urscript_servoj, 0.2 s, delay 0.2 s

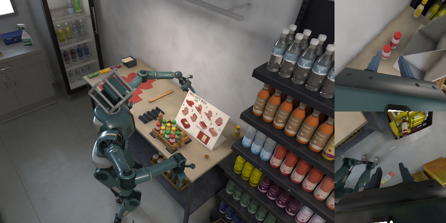R joints 123 65 -124 103 -78 84 9, 440 -358 1023, 0 0 -100, 40 -92 0, 48. L joints 99 67 -107 58 -51 49 -47, 612 518 1031, 64 -29 -71, -41 -91 0, 47. Torso joints 414. Base. Camera 333 -1236 2331, 3 76 -65, 100 -1 3
servoj([2.1455, 1.1354, -2.1626, 1.7890, -1.3567, 1.4642, 0.1599]) # right
rq_move(145) # right
servoj([1.7309, 1.1714, -1.8757, 1.0132, -0.8822, 0.8628, -0.8271]) # left
rq_move(145) # left
set_torso([0.414])
set_base([0.000, 0.000, 0.0000])

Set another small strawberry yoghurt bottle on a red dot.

servoj([1.6194, 0.9818, -1.8482, 0.8002, -0.8379, 0.7771, -0.8028]) # left
set_base([0.000, 0.000, 0.0003])
